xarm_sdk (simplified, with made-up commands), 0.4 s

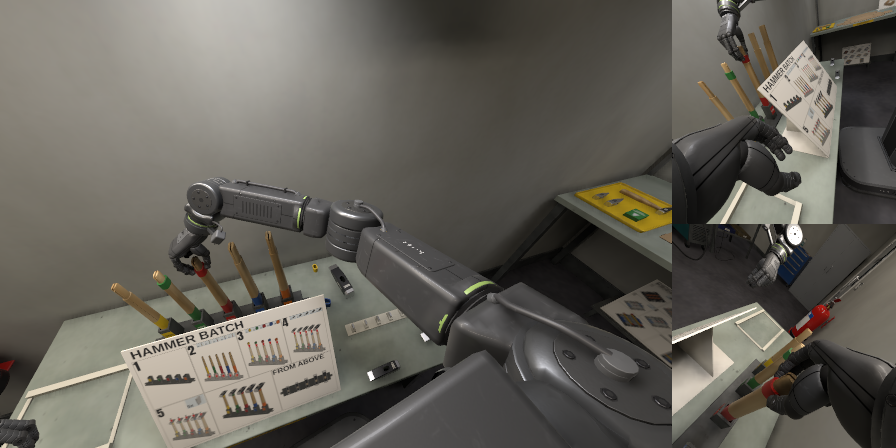R 554 133 310, -3 -1 -100, 5 100 -1, 18, tips 13 22 105, 20 54 105, 5 52 106, -9 36 47, -18 35 42. L 341 443 236, -34 -18 -92, -57 82 4, 23, tips 13 -21 105, 20 -58 105, 5 -57 105, -8 -34 55, -18 -33 49. Base. Head -25 44. Camera 128 -32 762, 65 -31 -70, -43 -90 0
right.set_servo_cartesian([553.6, 132.7, 310.1, -179.5, -1.4, 177.0])
right.set_gripper_position(194)
right.move_thumb(13.4, 21.9, 104.8)
right.move_index(20.0, 53.5, 105.5)
right.move_middle(5.5, 52.3, 105.8)
right.move_ring(-8.8, 35.9, 47.2)
right.move_little(-18.3, 35.2, 42.4)
left.set_servo_cartesian([341.1, 443.3, 235.8, 177.3, -22.3, -144.4])
left.set_gripper_position(247)
left.move_thumb(12.8, -21.4, 104.7)
left.move_index(19.6, -57.5, 105.4)
left.move_middle(5.2, -57.3, 105.3)
left.move_ring(-8.4, -34.1, 55.0)
left.move_little(-18.2, -33.4, 49.4)
base.move(0.0, 0.0, 0.0)
head.move(-25.2, 44.1)

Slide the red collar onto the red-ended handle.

right.set_servo_cartesian([554.9, 130.6, 357.9, -179.6, -1.1, 176.0])
right.set_gripper_position(277)
right.move_thumb(13.4, 16.7, 104.8)
right.move_index(19.8, 59.3, 105.5)
right.move_middle(5.5, 58.6, 105.7)
right.move_ring(-8.9, 35.5, 48.2)
right.move_little(-17.8, 34.4, 43.0)
left.set_servo_cartesian([341.0, 443.2, 236.0, 177.3, -22.3, -144.4])
left.set_gripper_position(248)
left.move_thumb(12.7, -21.5, 104.7)
left.move_index(19.6, -57.7, 105.4)
left.move_middle(5.2, -56.6, 105.2)
left.move_ring(-8.5, -34.3, 54.9)
left.move_little(-18.0, -33.5, 49.0)
base.move(0.0, 0.1, 0.0)
